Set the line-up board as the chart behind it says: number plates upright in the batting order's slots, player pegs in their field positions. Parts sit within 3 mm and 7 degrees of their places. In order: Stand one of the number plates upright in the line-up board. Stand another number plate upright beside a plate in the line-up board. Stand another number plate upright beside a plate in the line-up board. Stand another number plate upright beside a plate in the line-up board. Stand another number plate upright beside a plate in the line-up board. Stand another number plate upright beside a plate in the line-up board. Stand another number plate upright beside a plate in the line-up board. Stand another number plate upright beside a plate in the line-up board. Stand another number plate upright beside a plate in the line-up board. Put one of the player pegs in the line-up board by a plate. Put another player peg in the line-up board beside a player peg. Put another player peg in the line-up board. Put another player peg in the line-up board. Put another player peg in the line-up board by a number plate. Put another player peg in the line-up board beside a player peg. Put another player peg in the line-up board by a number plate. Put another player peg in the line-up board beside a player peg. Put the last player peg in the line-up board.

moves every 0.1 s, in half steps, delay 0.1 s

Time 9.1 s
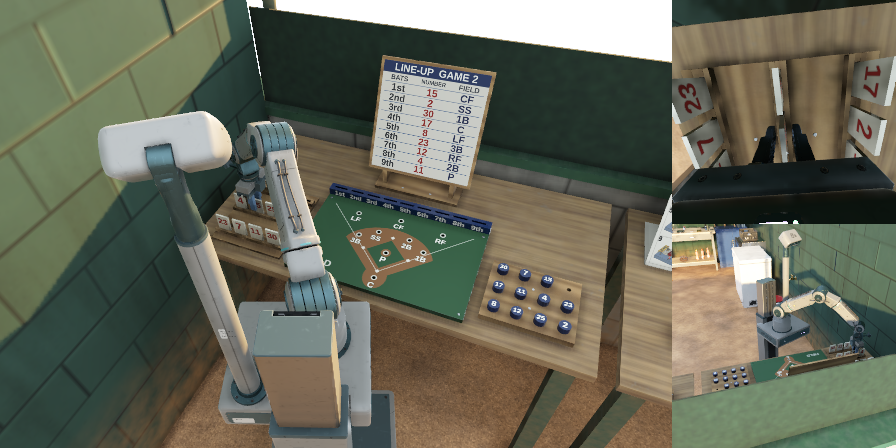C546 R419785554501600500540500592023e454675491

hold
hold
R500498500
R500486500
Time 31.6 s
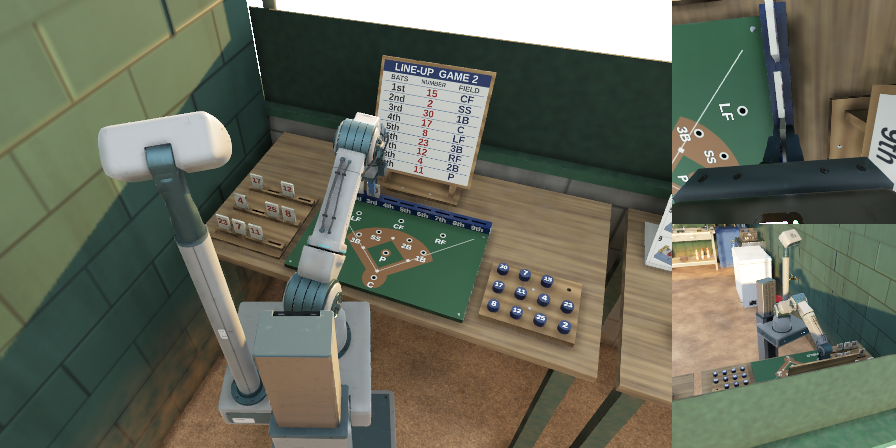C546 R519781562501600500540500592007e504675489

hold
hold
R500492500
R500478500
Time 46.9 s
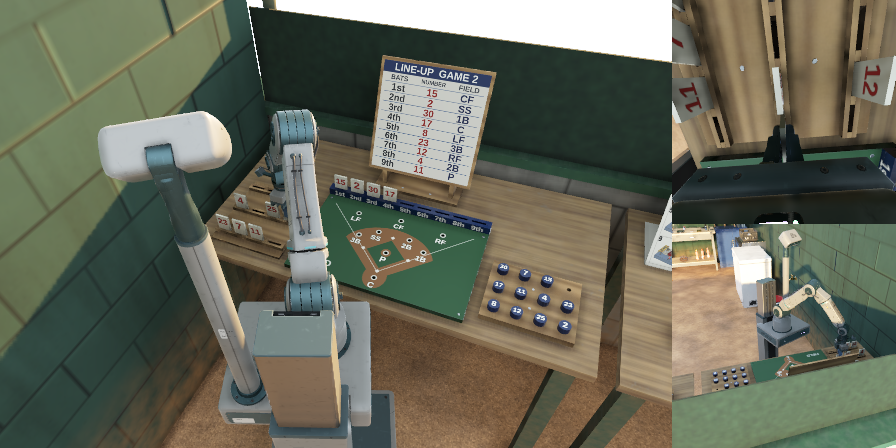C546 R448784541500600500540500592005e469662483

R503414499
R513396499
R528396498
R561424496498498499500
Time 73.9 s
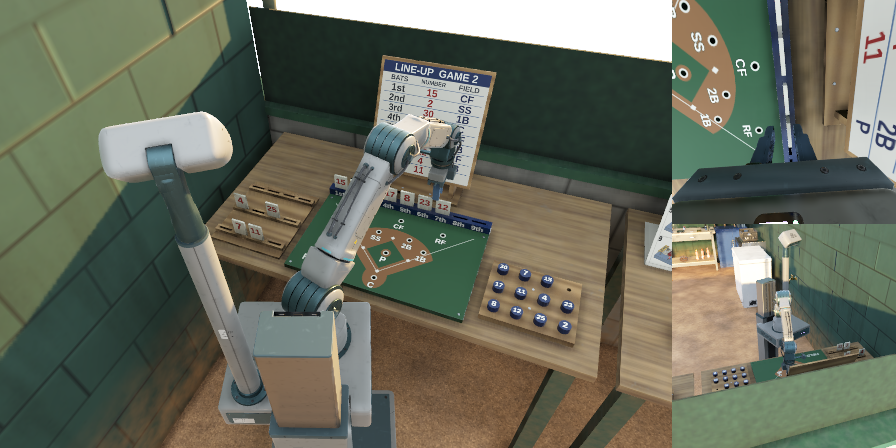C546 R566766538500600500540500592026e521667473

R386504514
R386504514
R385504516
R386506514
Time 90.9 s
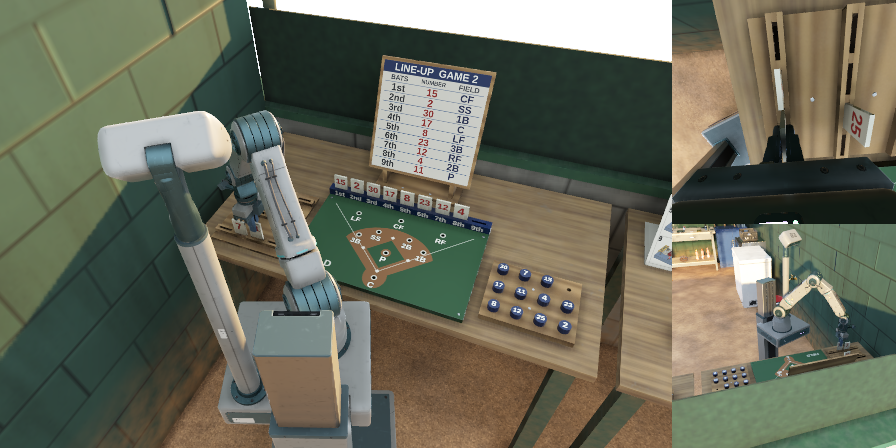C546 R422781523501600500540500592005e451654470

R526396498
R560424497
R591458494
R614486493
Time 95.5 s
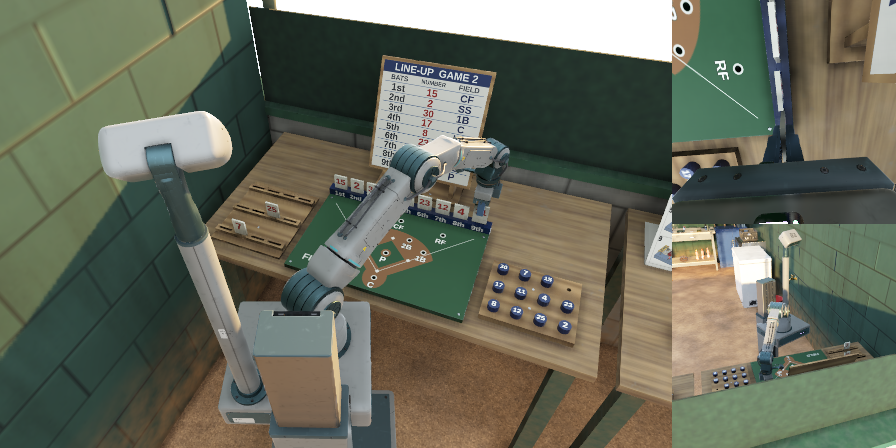C546 R601776525500600499540501592005e538684473

R500512500
R500512500
R498512499
R498512499
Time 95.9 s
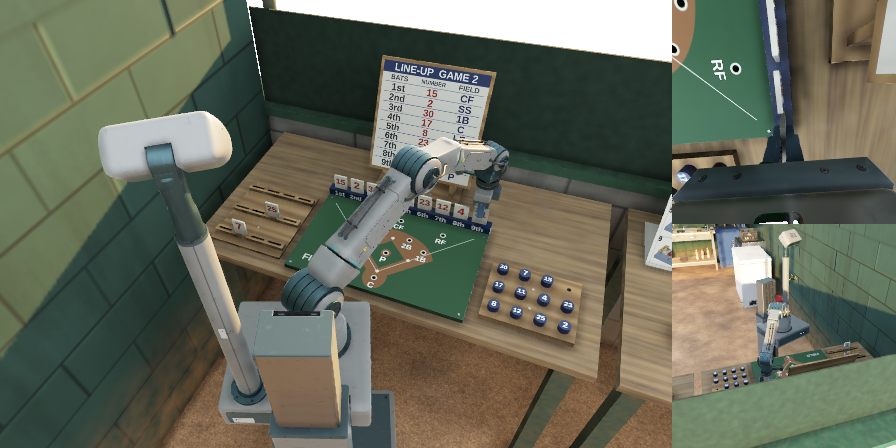C546 R601778525501600499540500592005e538685473

R500512500
R500510500
hold
hold
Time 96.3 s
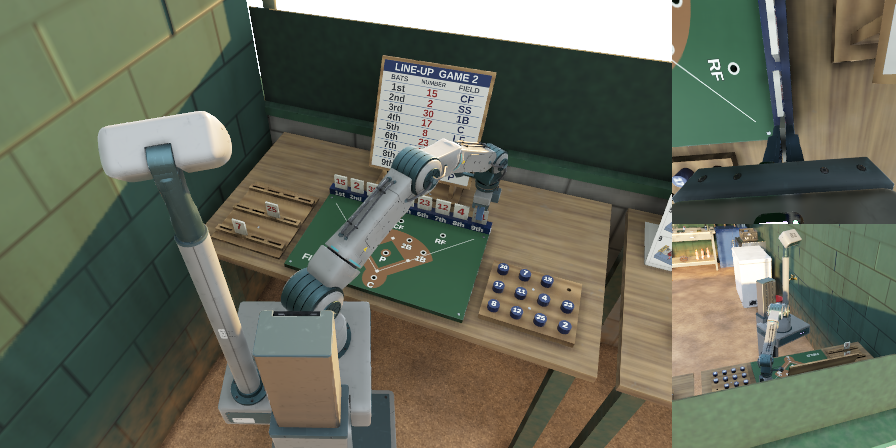C546 R601781525501600499540500592005e539686474

R500500500
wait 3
R500500500500500500521
hold
hold
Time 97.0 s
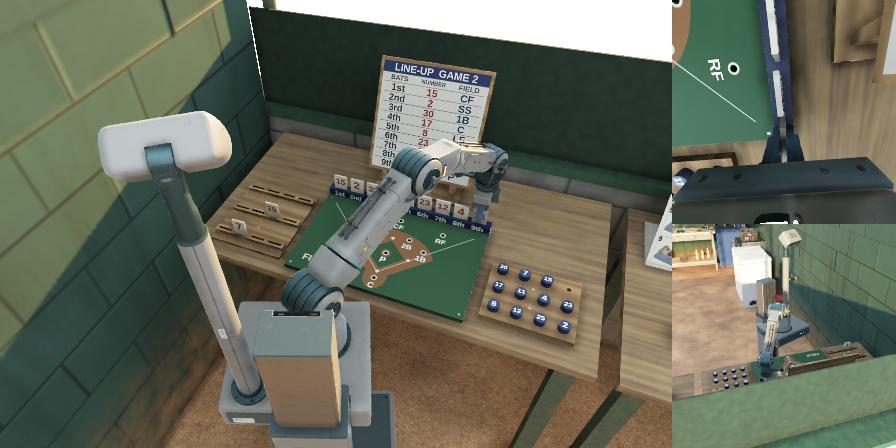C546 R601781525501600499540500592006e539686474

hold
R500496500
R500484500
R501462498
R502432494
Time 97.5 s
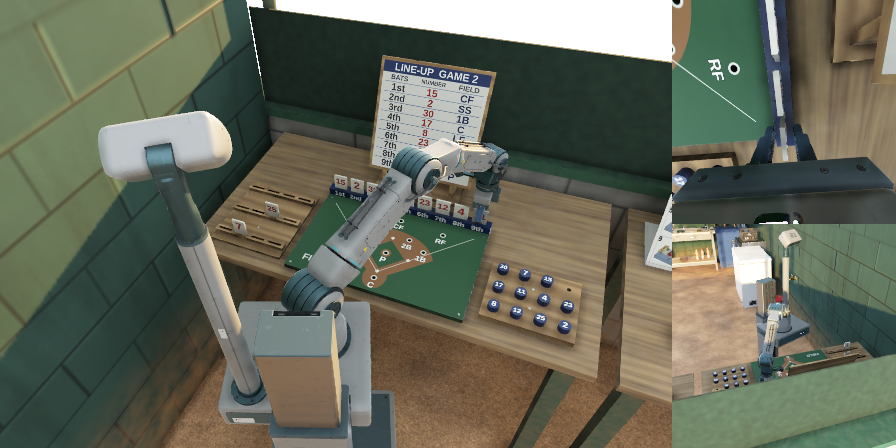C546 R601780525500600499540501592026e539686474

R511420481500504500503
R531436451500514500500
R550468427500526500507
R555490419502542501500
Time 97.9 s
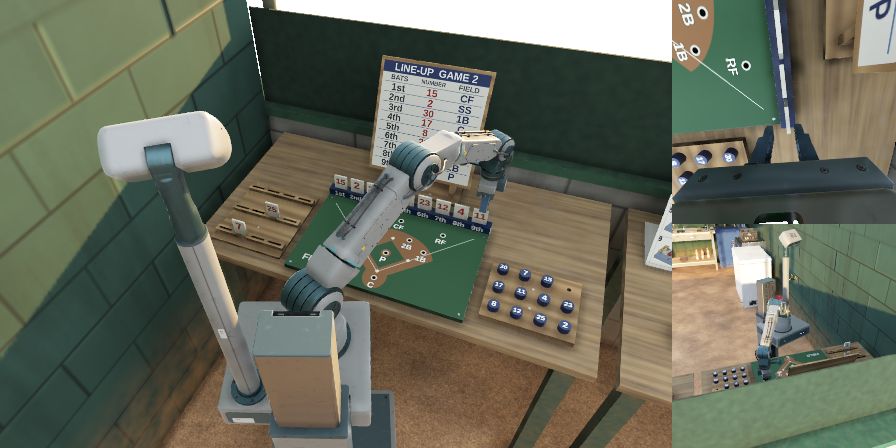C546 R602768523501600499541500591029e538679470

R549498424502554501505
R545504427499560502500
R546508429499560502506
R548514429500560500500
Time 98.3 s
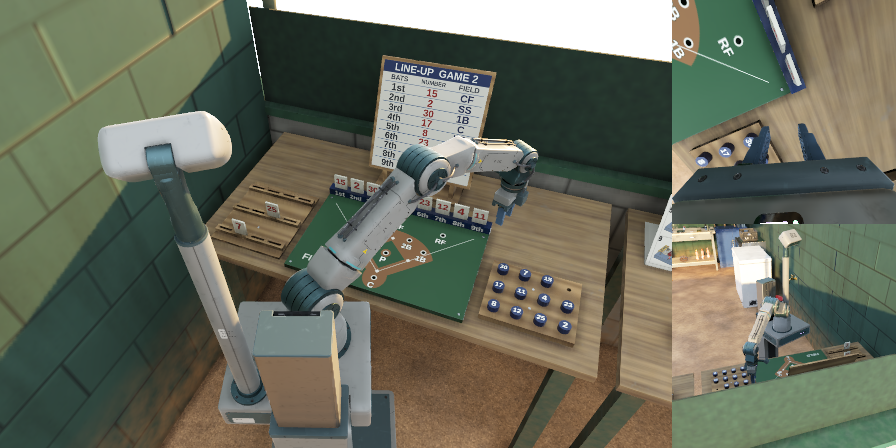C546 R614765506500600500571500570039e542678463

R547518431500558500506
R544522431500558500500
R543526433500558500500
R544528431500560500500
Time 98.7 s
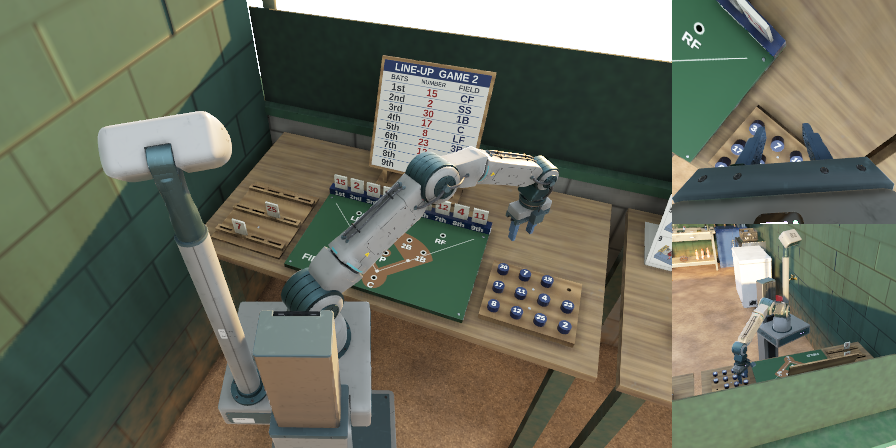C546 R623769492500600500593500536051e546680459

R544530431500560500500
R544530431500560500500
R542532434500554500500
R542534439500542500500
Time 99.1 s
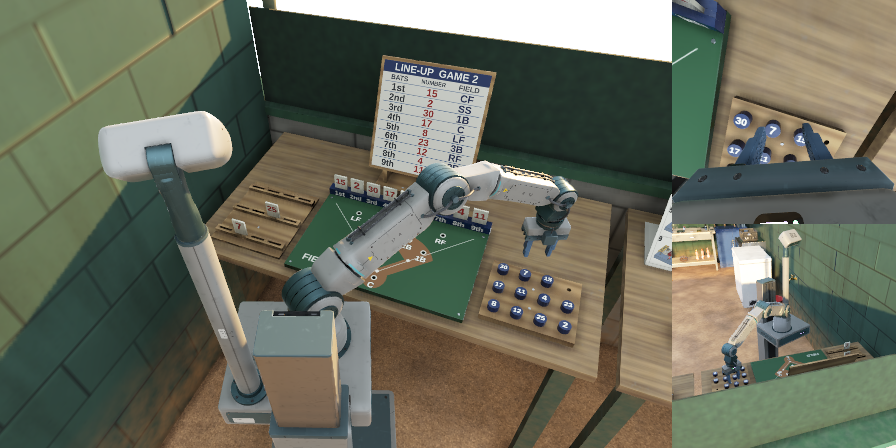C546 R631774479500600500600500500051e552686455

R534536450500528500500
R521532469
R507522486
R502510497
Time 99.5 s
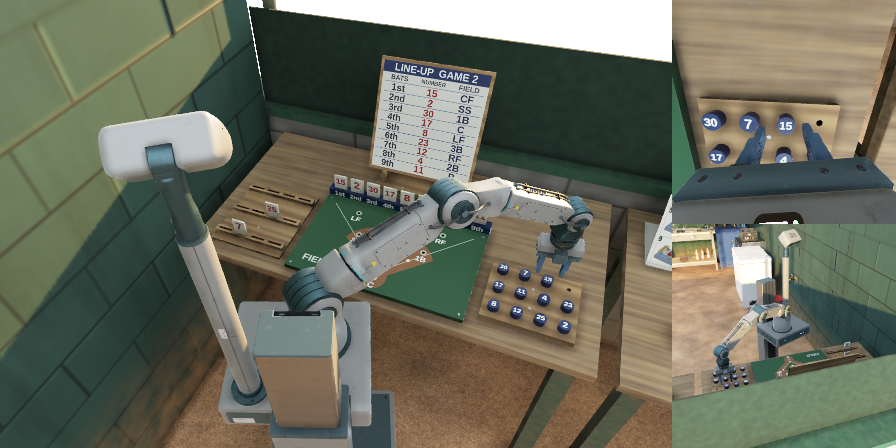C546 R638781468500600500596500473051e557692451

hold
R500500500
hold
hold
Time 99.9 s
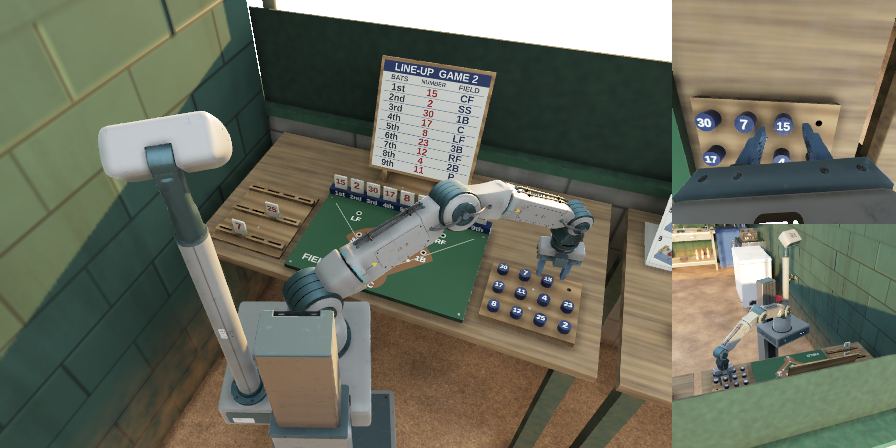C546 R639783467500600500596500473051e558693451

hold
R500508500
R500518500498500499497
R500530500
R499536502
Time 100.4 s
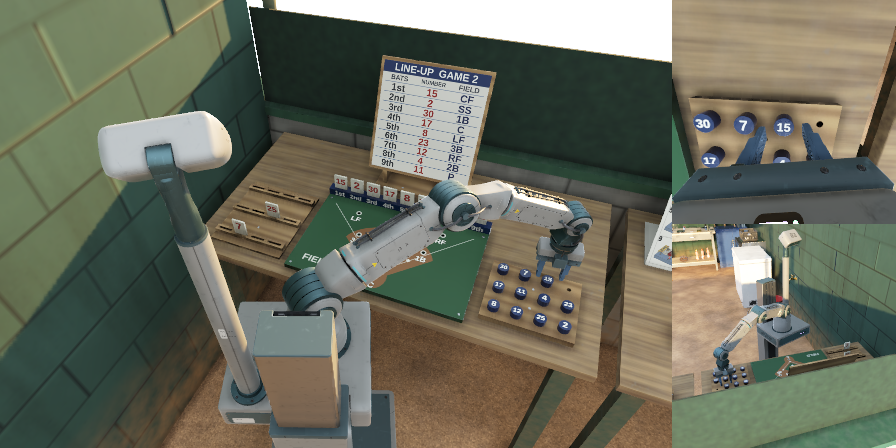C546 R639784467500600500596500474048e558694451

R499532502
R500522500
hold
hold
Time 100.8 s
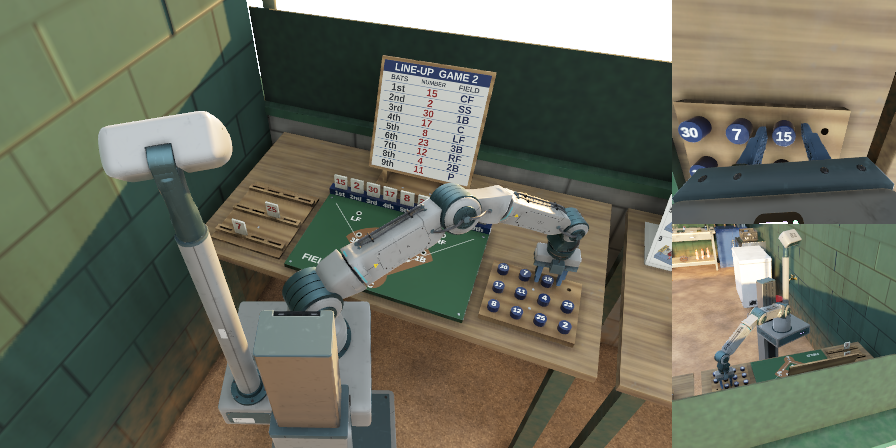C546 R639791467500600499596499474048e559697452

R500500500
R500500500500500500460
R500500500499500502460
R500500500500500500466
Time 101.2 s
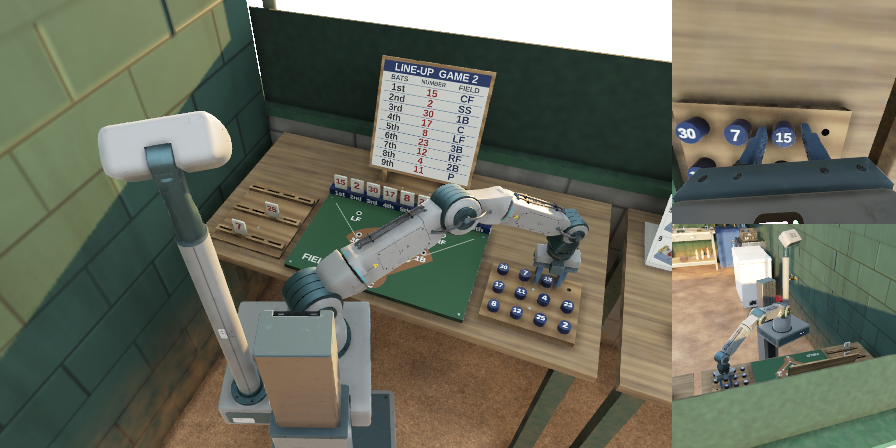C546 R639791467500600499596499474034e559697452

hold
R498492499500500500500
R500478500
R493454507e486474510
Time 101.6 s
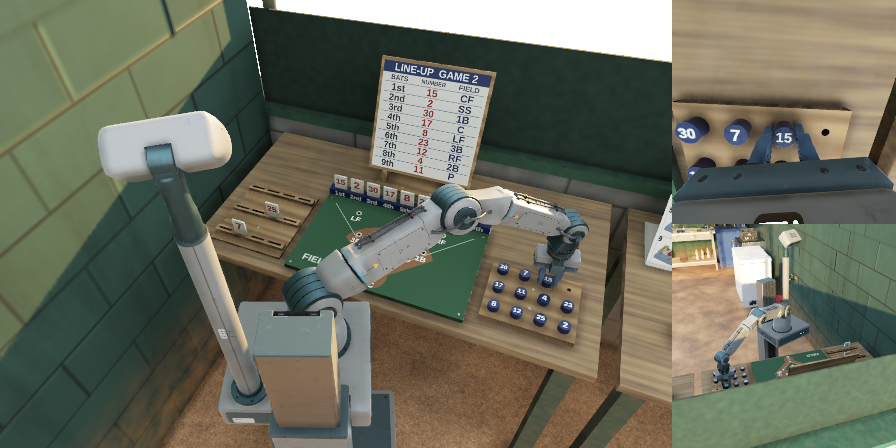C546 R639791467500600499596500474030e559697452

R479434517
R453434533
R425460550
R406486564
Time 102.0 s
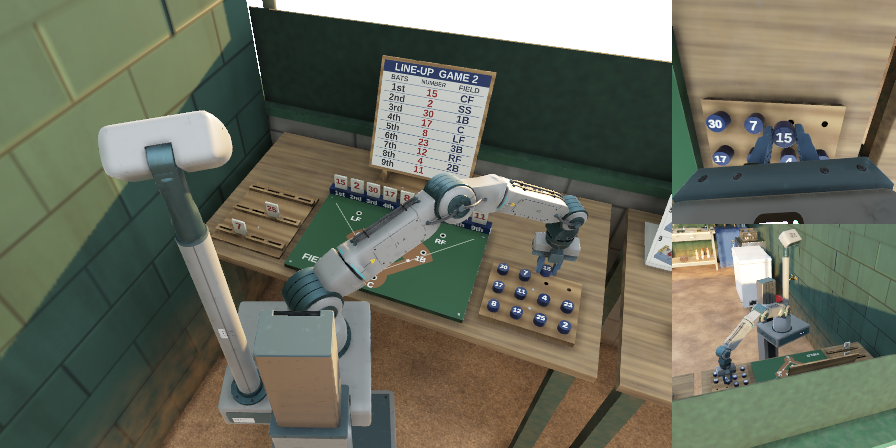C546 R635780470500600499596499473030e554688454

R400498572
R399498569
R399500569
R399500569
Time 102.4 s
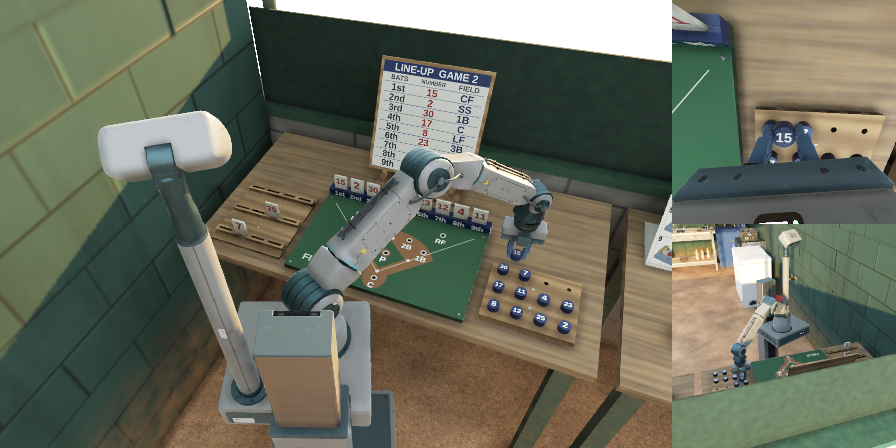C546 R618778482501600499596499473030e541676462

R401500571
R401500571
R401500571
R399500569e436480534
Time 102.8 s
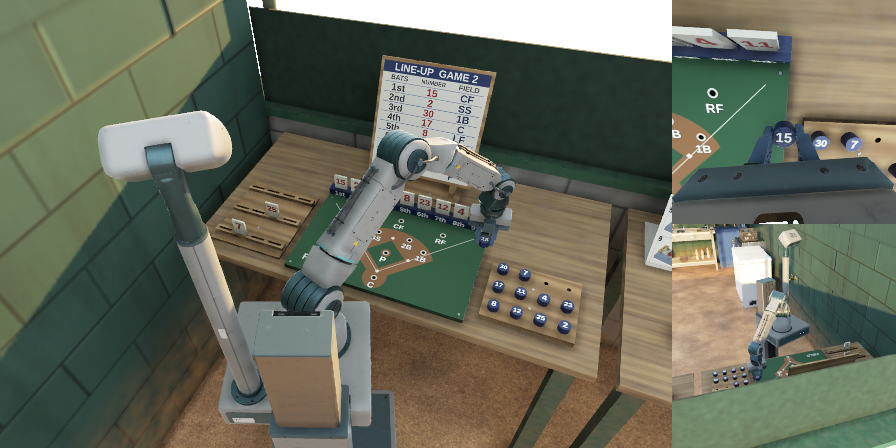C546 R596778498501600499596499473030e529669469

R399498569e434482533
R399498569
R401498571
R402500569
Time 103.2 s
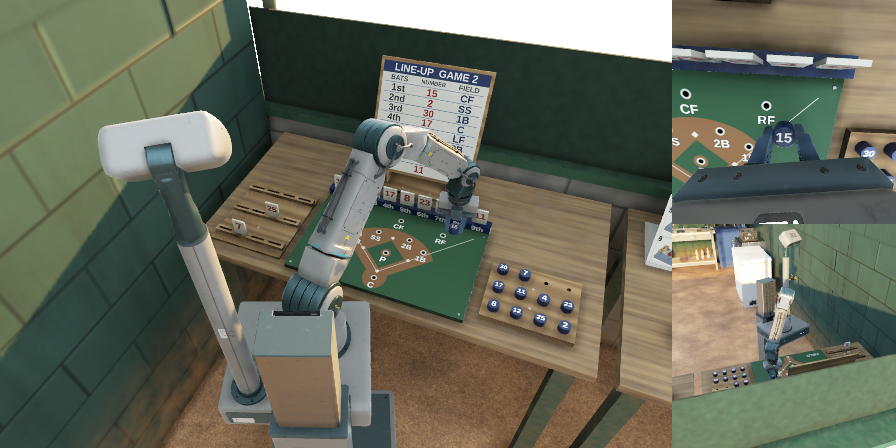C546 R576778512501600499596499473030e516665475

R401500571
R399500569
R402502569
R412510561
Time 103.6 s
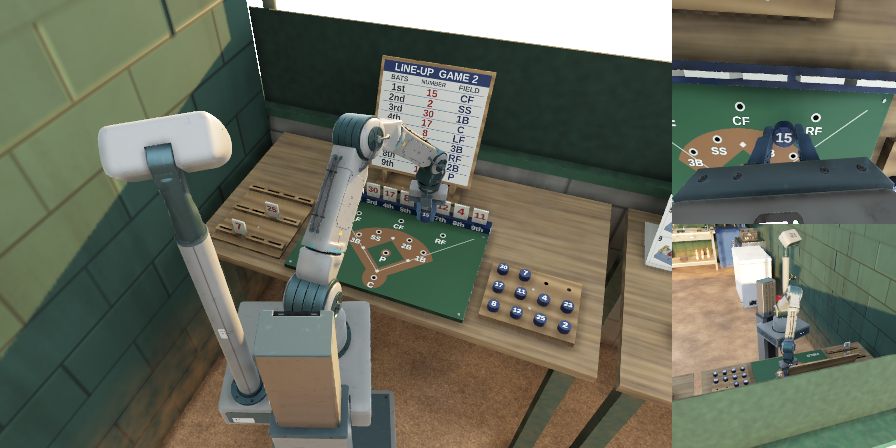C546 R556778526501600499596499473030e504664480

R430526549
R454536532
R481534514
R496522502
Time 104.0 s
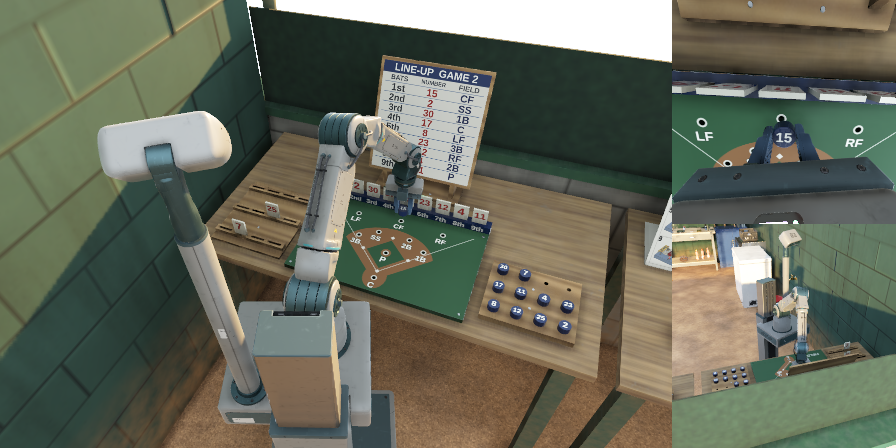C546 R541782536501600499596499473030e497667485

R501510498
hold
R500500500
hold
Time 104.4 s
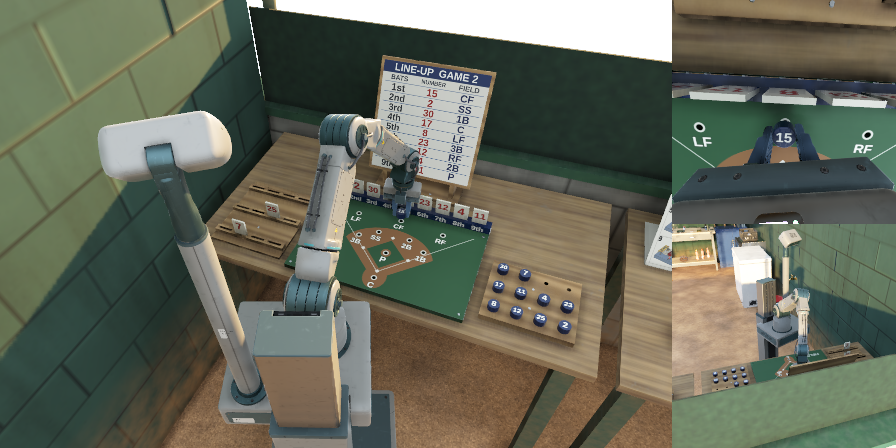C546 R541785537501600500596499473030e497668486

hold
R500502500
R503506499
R503510499
R503512499
R500512500
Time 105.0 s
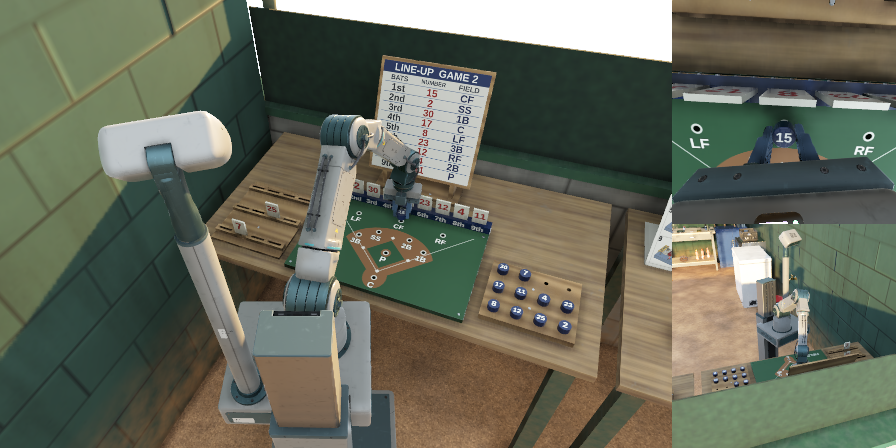C546 R541787537501600500596499473030e498669487

R500512500
R500512500
R500512500
R500512500
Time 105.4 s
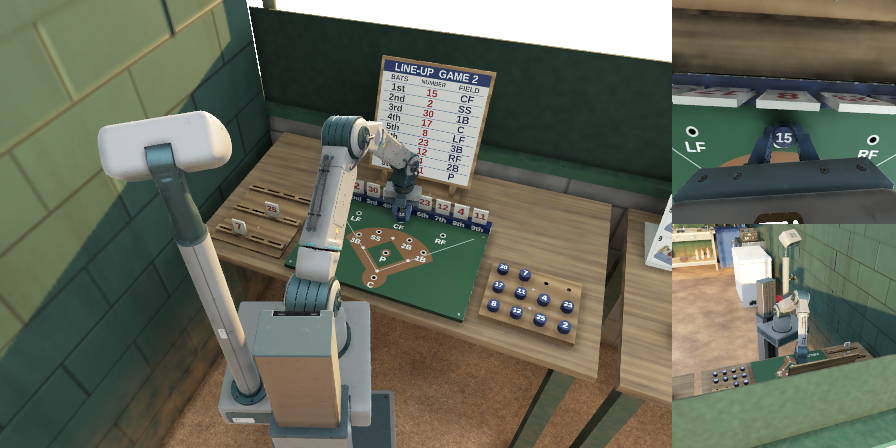C546 R541789537501600500596499473030e498670487

R500512500
R500512500
hold
hold
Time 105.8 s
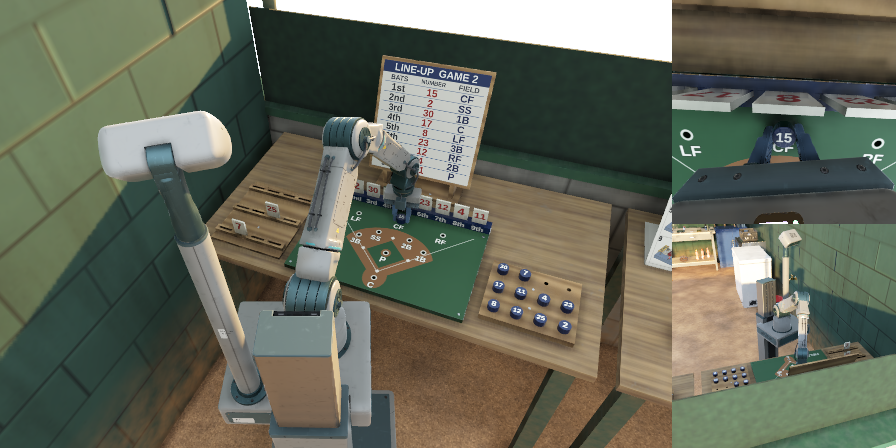C546 R541791537501600500596499473030e499672488

R500502500500500500522
hold
hold
hold
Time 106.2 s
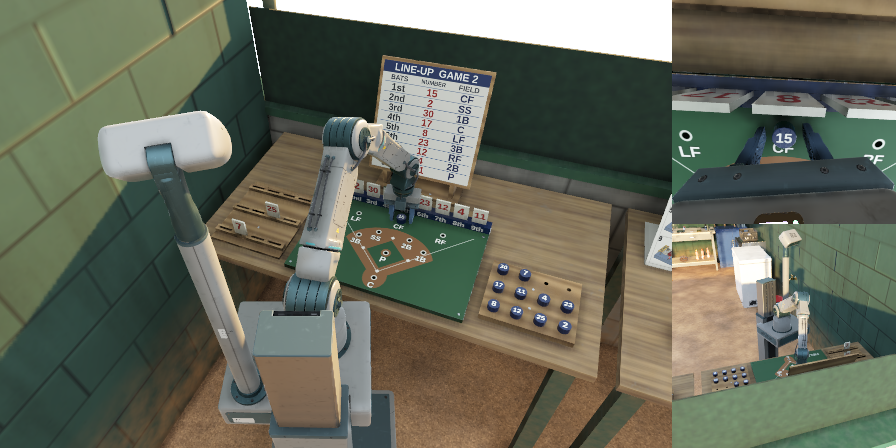C546 R541792537501600500596499473052e499672489

hold
R500490500
R500478500
R508458491
R521442476e495464472
R545448451
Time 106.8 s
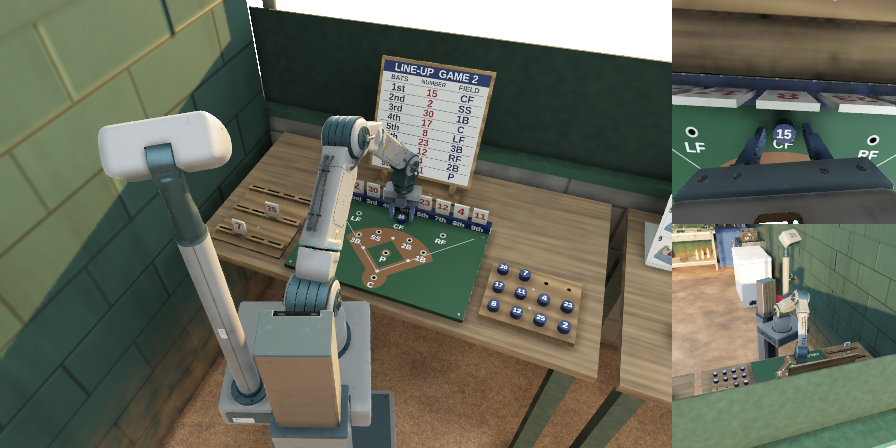C546 R541788536501600500596499473052e498669487

R563472432
R577494415
R581500413
R580500411
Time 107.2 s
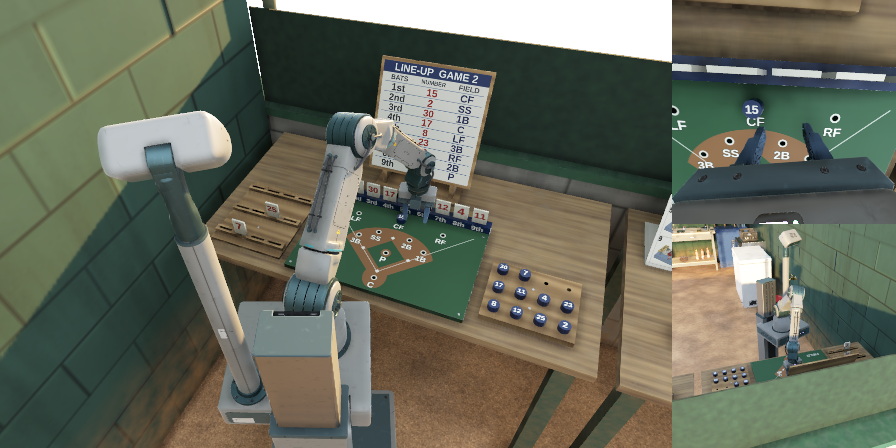C546 R553781524501600500596499473052e503663480

R579502413
R580502414
R580502411
R580502411
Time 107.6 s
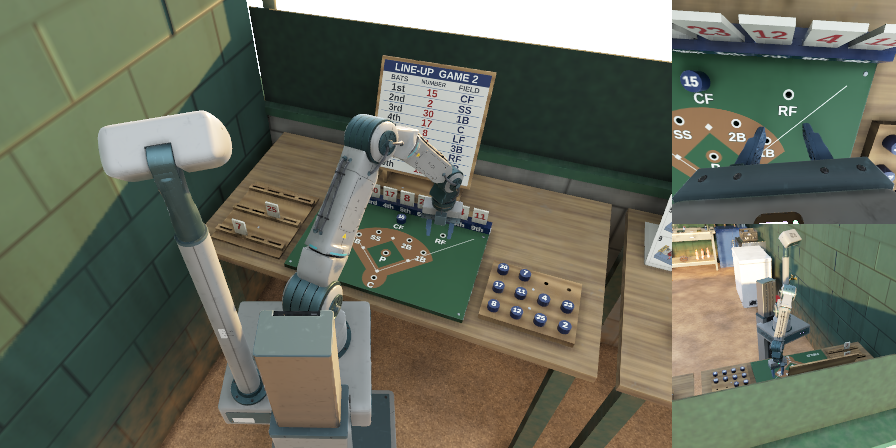C546 R569781506500600500596500473052e514662472

R579502413
R580500414
R580500414
R581500413
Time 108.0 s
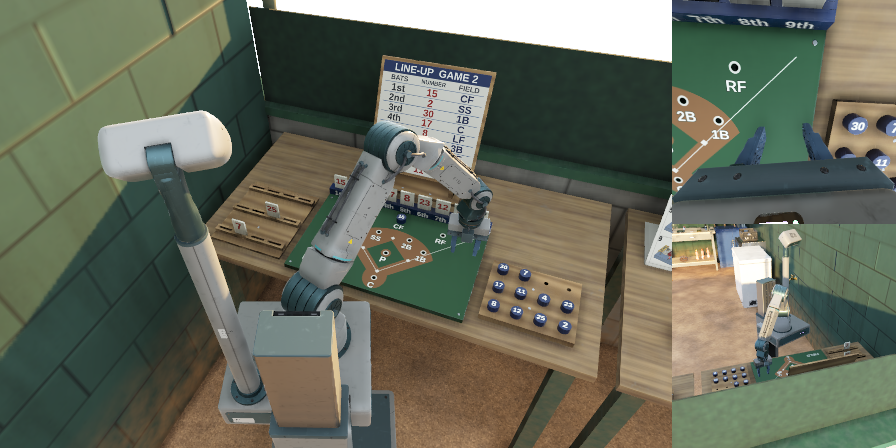C546 R585781489500600500596500473052e525662465

R580502411
R580502411e548520465
R579502413
R580500414
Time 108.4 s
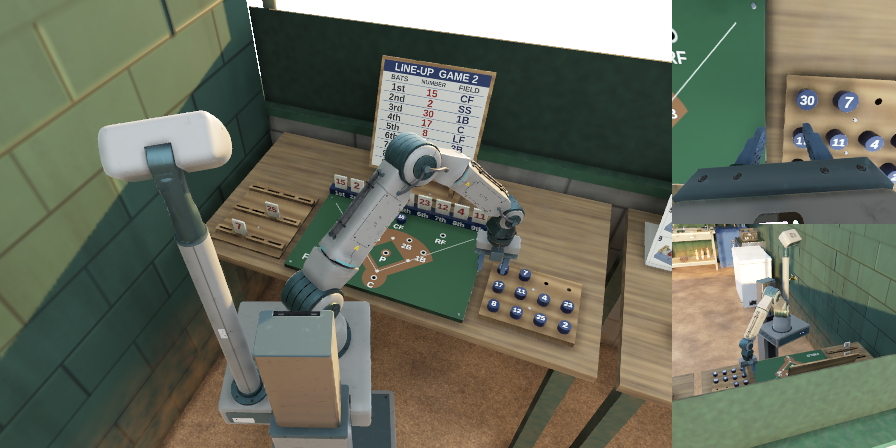C546 R601782471500600499596500473052e535665457

R580500414
R580502411
R579502413
R580502411
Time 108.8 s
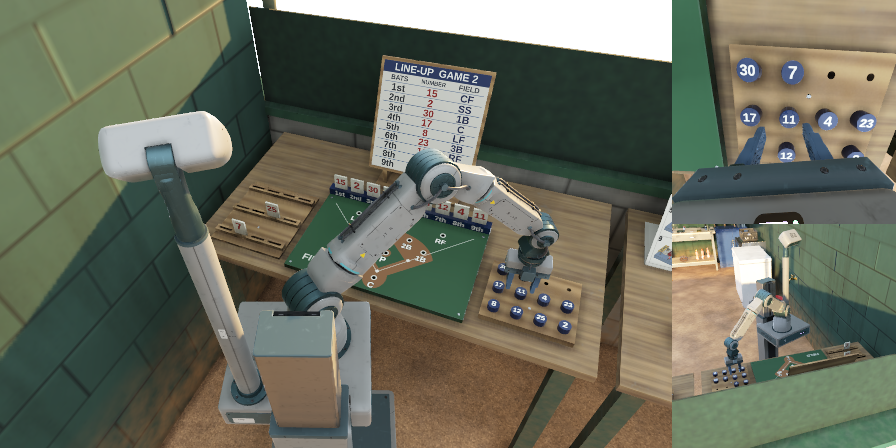C546 R615782456500600499596500473052e545671448

R580500414
R573502421
R561504432
R544508450
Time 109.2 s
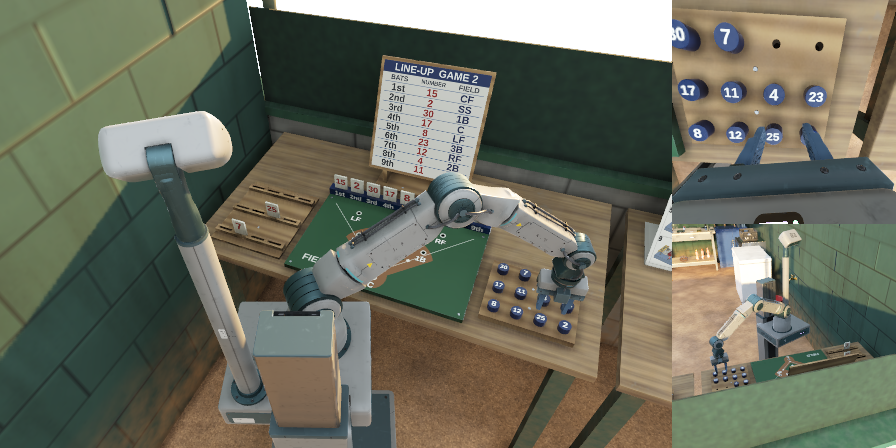C546 R632782436500600499596500473052e555680438

R527510470
R513510487
R505504496
hold
